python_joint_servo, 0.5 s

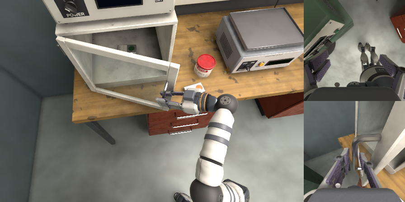R joints 162 -19 -87 98 100 -94 -84, 458 -376 1219, 88 15 -45, 17 -99 0, 26. L joints 169 38 66 85 -44 -111 46, 339 221 1134, 0 0 -100, 0 -100 0, 120. Torso joints 405. Camera 355 -111 1807, 21 -36 -91, -86 -51 0
right.servo_j([2.820, -0.330, -1.517, 1.707, 1.752, -1.638, -1.468])
right.gripper.move(0.026)
left.servo_j([2.956, 0.668, 1.155, 1.490, -0.774, -1.945, 0.798])
left.gripper.move(0.120)
torso.move(0.405)

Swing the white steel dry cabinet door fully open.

right.servo_j([2.919, -0.151, -1.548, 1.666, 1.622, -1.813, -1.654])
left.servo_j([2.958, 0.666, 1.156, 1.486, -0.773, -1.948, 0.798])
